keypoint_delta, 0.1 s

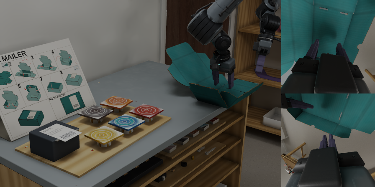R 517 587 1807, -21 93 -31, 20 35 91, 9. L 362 641 1777, 16 97 20, 78 0 -62, 60. Base. Camera 1548, 0 36 93, 100 -1 0

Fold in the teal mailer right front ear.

R537503502490500506496495486 L500541499499500502499500501 B500500500
